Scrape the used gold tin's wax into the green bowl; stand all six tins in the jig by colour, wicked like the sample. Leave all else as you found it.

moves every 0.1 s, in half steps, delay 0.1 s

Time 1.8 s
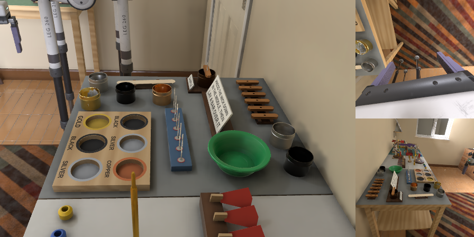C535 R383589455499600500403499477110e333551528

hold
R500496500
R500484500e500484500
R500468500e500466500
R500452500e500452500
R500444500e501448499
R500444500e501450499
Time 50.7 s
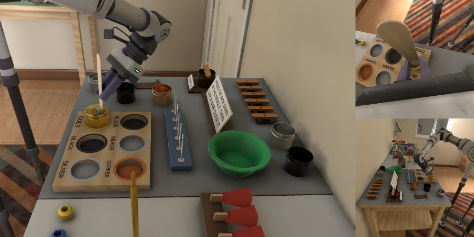C535 R456607433442571460444501583023e442523394

R491500503501460501500
R490502501501460501500
R490502498501458501500
R492500500501460501500
R490500498500460500500
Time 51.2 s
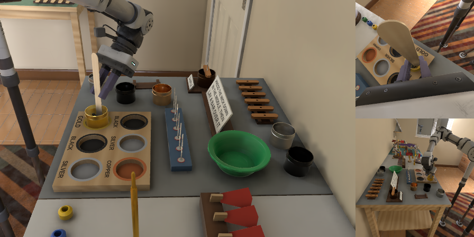C535 R455607433459571442418500558023e445521397

R489502497500460500500
R487502495501458501500
R488500492501460501500
R489500491501472501500
R492500491
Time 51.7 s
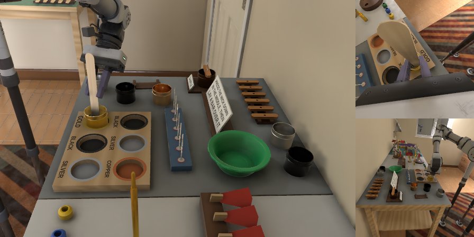C535 R452607432483571431403501525023e445517398

R507500493
R526500495
R536502494
R533502491
R512502492
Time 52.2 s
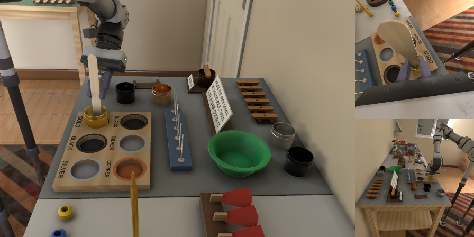C535 R455607430486571431402500520023e444516398

R489502494
R470502497
R465500500
R485500498
R512502492
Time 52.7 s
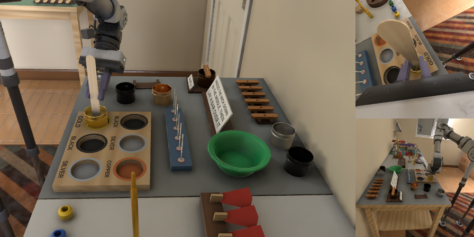C535 R453607429486571431402500520023e443515397

R530502488
R533502488
R513502491
R486502497
R465500500
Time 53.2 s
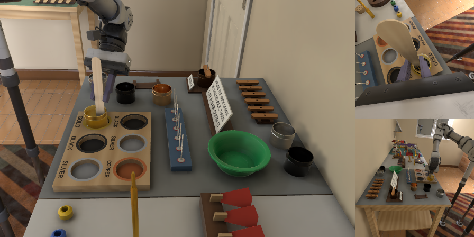C535 R457607427486571431402500520023e442515397

R460500501
R483500497
R513502491
R532502487
R534502487
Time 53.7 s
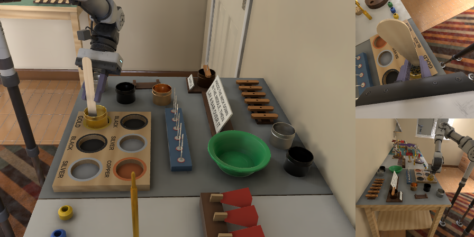C535 R453607427486571431402500520023e440514396

R514502492
R489502497
R469500499
R466500499
R477500499
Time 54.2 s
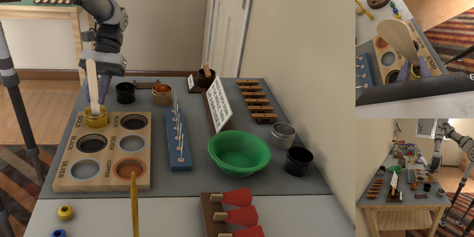C535 R454607425486571431402500520023e439513396

R490500501
hold
hold
hold
hold
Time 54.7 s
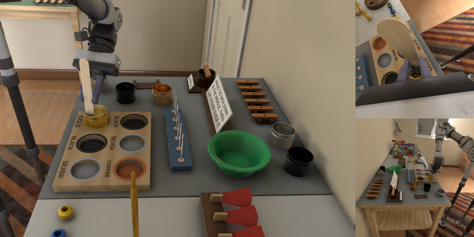C535 R451607425486571431402500520023e438513395

hold
hold
hold
hold
hold
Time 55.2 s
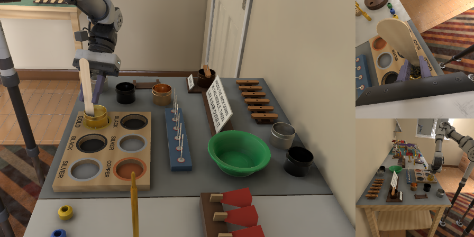C535 R451607425486571431402500520023e439513395

hold
hold
hold
hold
R500482500
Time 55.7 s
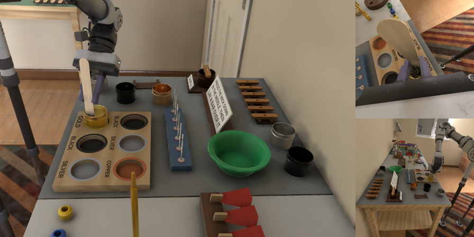C535 R451607425486571431402500520023e438513395

R500460500
R500438500e463462496
R503432503e458482484
R508450514504496504500e478500488
R515478527508490509500e504508499
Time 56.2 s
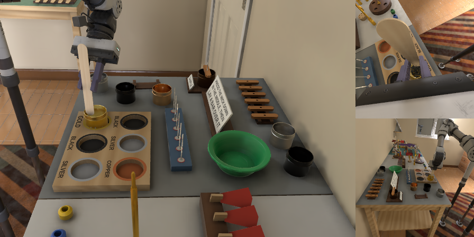C535 R451596425486571431402500520023e432507394

R517498533514484515500e514512501
R516508532519478518500
R513512529522476521500
R512514530523474522500
R516516535523474522500
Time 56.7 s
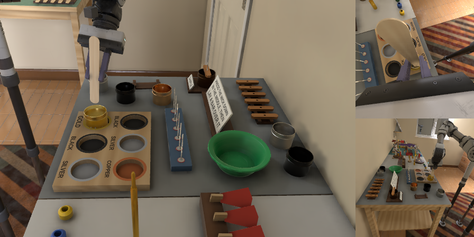C535 R455595433486578439401486504023e433510393

R516518537523474522500
R517518539525474521500
R517518539523474519500e518516508
R517518539522476521500e521514508
R515518540522476521500
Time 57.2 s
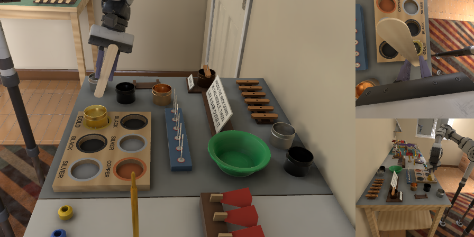C535 R459599442483586452408469477023e436516392

R515518540523474522500
R517516539523474522500
R516516537523474522500
R514516536525476521500
R513516534523476519500
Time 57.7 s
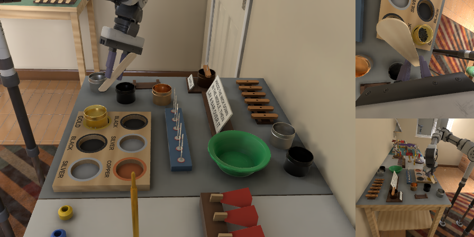C535 R463603452475590465423460451023e442524394

R513514534522474521500
R512512533522474521500
R512512533523474522500
R514516539523476522500
R517520544522476521500
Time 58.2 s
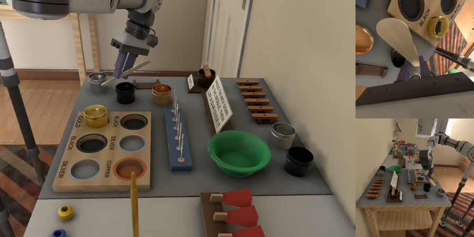C535 R466607460465591477444460428023e447533396

R519522547522474521500
R518520546522474521500
R517520542522474521500
R515520540522476521500e533528532
R514520539523476522500e530528535
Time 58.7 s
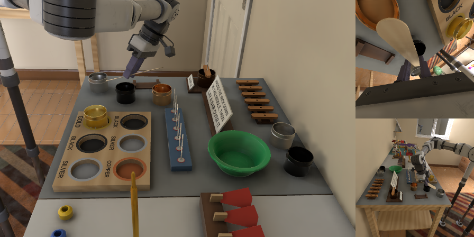C535 R471612472452587485469468411023e456544403

R513520537523474522500e528528534
R514522536525474521500e531514539
R514526536522474521500e534516545
R517520536522476521500e530520544
R511524536522476521500e528524545
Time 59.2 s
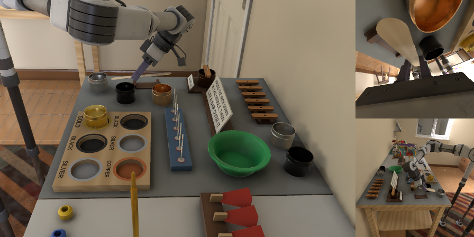C535 R474617481439579489496483401023e465549413

R510526529521478519500e525510542
R509526524516480515500
R508526514511488509500
R504526507504496504511
R501518501500500500500
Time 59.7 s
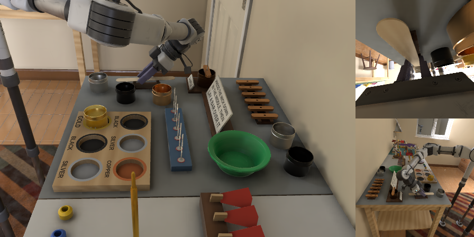C535 R477623488430571490515500401023e470555423

hold
hold
hold
hold
R501500501
R503502500500500500466
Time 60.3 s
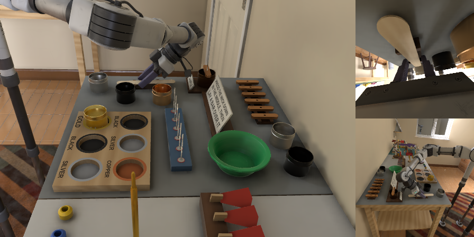C535 R477626488430571490515500401034e471556424

hold
hold
hold
hold
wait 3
R496478493
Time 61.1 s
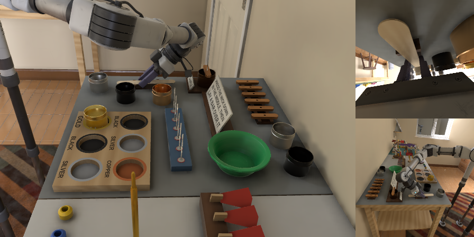C535 R478626488430571490515500401023e471556424

R492460483499502499500
R491458476493508493500
R492472474485516487500
R492480474481522482500
R492482474479524481500
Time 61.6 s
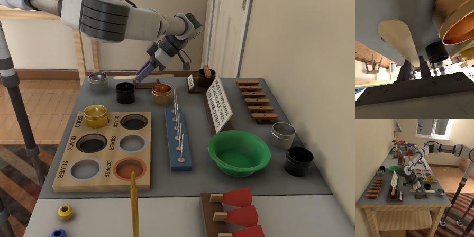C535 R476619484433573490509495401023e468550418

R491482473478526479500
R490482471478526479500
R490482468478524479500
R490480466478524479500
R490480463478524479500
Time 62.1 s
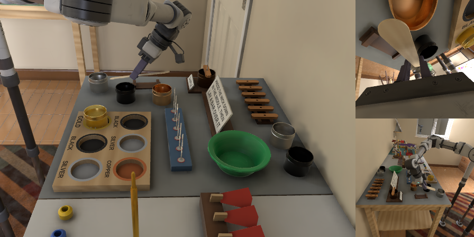C535 R473614476446583488482475405023e462539410

R489480461478526479500
R487480463478526479500
R487480463475524479500e472442485
R489480461477524481500e471442486
R489480461478524479500
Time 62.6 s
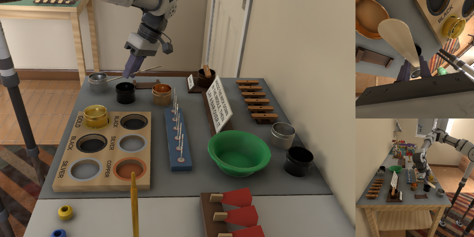C535 R470609467459589481457462418023e455526404

R487480460478524479500e468458486
R486480461478524479500e467484476
R486482461478526479500e468490478
R487482460478526479500e470492479
R487480460475524479500e472494479
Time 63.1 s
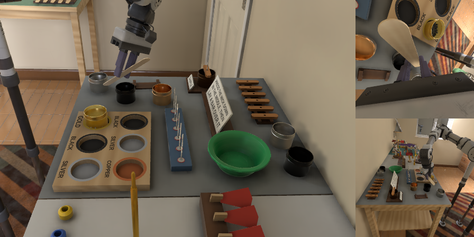C535 R467604457470591472433459438023e447518399

R489480461475524479500
R486482461478524479500e475482491
R486482461478524479500e474496483
R486482461478524479500e475500482
R487482460477526478500
